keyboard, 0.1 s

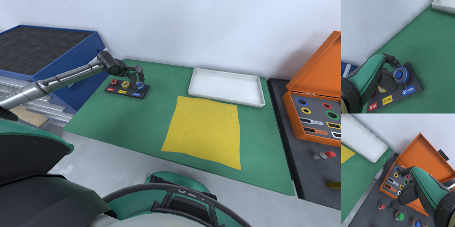R 508 283 154, 0 100 0, 27 0 96, 96, tips 15 -12 123, 24 105 124, 6 106 125, -10 40 66, -21 39 60. L -189 425 474, 0 100 1, -24 1 -97, 49, tips 15 -13 124, 24 -77 125, 6 -77 125, -10 -42 56, -22 -42 51. Base. Head 16 49. Camera 466, -3 83 55, 100 4 0

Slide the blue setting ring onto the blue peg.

L> f3 x15
